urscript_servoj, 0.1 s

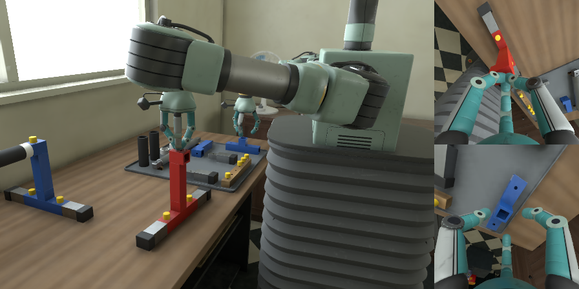R joints 95 83 -104 113 -123 98 -82, 367 -468 895, 0 0 -100, -14 -99 0, 62, tips 0 -39 146, 34 19 147, -33 19 147. L joints 104 35 -93 115 -113 108 37, 432 132 1016, 2 -1 -100, 99 -14 2, 0, tips 0 3 145, 5 -5 145, -5 -5 145. Torso joints 352. Base. Camera 132 866 1280, 24 -92 -32, -96 -26 2
servoj([1.6531, 1.4474, -1.8113, 1.9648, -2.1488, 1.7129, -1.4346]) # right
rq_move(144) # right
set_thumb([0.000, -0.039, 0.146]) # right
set_index([0.034, 0.019, 0.147]) # right
set_middle([-0.033, 0.019, 0.147]) # right
servoj([1.8087, 0.6182, -1.6287, 2.0117, -1.9785, 1.8799, 0.6475]) # left
rq_move(255) # left
set_thumb([0.000, 0.003, 0.145]) # left
set_index([0.005, -0.005, 0.145]) # left
set_middle([-0.005, -0.005, 0.145]) # left
set_torso([0.352])
set_base([0.000, 0.000, 0.0000])

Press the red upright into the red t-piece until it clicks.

servoj([1.6540, 1.4432, -1.8106, 1.9616, -2.1479, 1.7153, -1.4348]) # right
servoj([1.7815, 0.6184, -1.6426, 2.0142, -1.9879, 1.8649, 0.6530]) # left
rq_move(170) # left
set_thumb([0.000, -0.026, 0.122]) # left
set_index([-0.030, 0.017, 0.109]) # left
set_middle([0.030, 0.017, 0.109]) # left
set_base([0.000, 0.000, 0.0002])
